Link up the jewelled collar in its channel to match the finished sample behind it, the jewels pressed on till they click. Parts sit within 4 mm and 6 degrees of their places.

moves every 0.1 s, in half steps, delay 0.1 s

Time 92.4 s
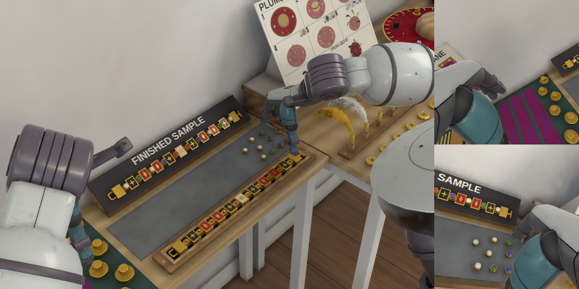C540 R532708504490599495455500589085t522486652i522630653m509554593e663669497 L431654380500600500573500432119t522514652i530370654m506370654e437656263

R492500506500508500500t500513501i500492502
R489502510500510500500t499512500i499490501
R487502511500512500500t499510500i499491500
R486504513500512500500t500510500i500493499
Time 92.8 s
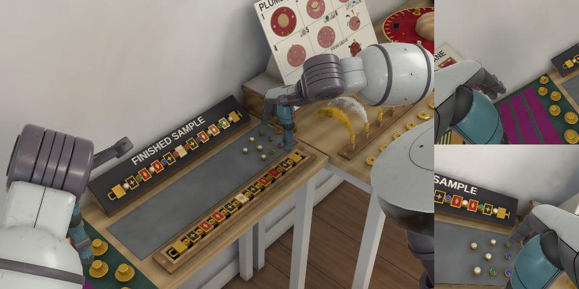C540 R530709506490599496460500592064t521502653i522618656m509554593e661670498 L431654380500600500573500432119t522514652i530370654m506370654e437656263

R486506513500514500500t500509499i500493499
R486508513500514500500t501510494i500491500
R484508512500512500500t502511486i500490496
R484508512500512500500t503510483i501489491
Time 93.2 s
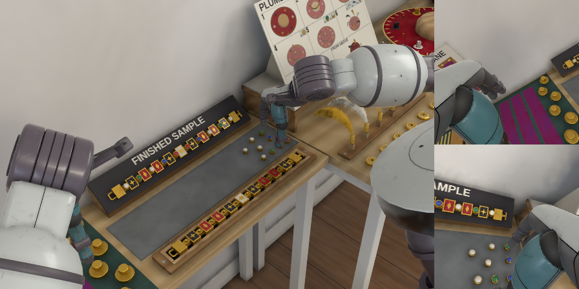C540 R527710508489599496469500595046t522515650i521608655m509554593e656671500 L431654380500600500573500432119t522514652i530370654m506370654e437656263

R484510512500514500500t502506487i502490486
R487512511502514501500t501506492i503491484
R486514513502514501500t500508496i502491489
R487512511500512500500t500510498i502491495
